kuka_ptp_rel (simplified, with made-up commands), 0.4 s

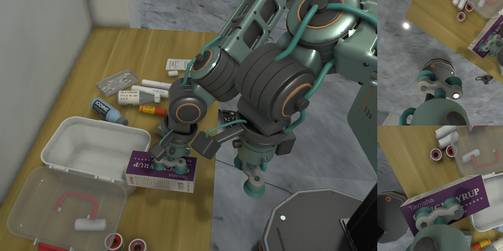R joints 125 -6 52 74 49 -31 105, 622 32 923, 24 10 -97, 92 -34 19, 0. L joints 153 17 47 92 71 -57 159, 498 184 1105, 2 -1 -100, 12 -99 2, 40. Torso joints 549. Camera 621 478 1553, -7 -67 -74, -100 10 0

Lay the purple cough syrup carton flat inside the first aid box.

R: PTP_REL {A1 -4.08, A2 0.50, A3 -7.61, A4 -13.79, A5 -1.54, A6 -7.13, A7 -7.92}
L: PTP_REL {A1 0.08, A2 0.14, A3 0.03, A4 0.15, A5 0.00, A6 0.05, A7 0.03}
